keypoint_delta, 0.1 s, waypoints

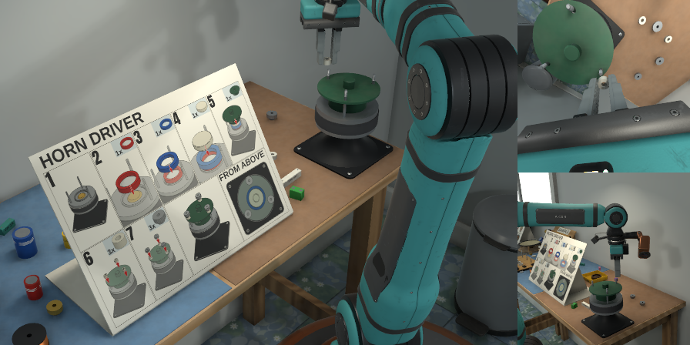R 141 619 1284, 0 100 0, -99 0 -12, 16. Base. Camera 818, 0 58 82, 100 0 0

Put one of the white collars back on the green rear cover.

R504505494493499499509499501 B500499500
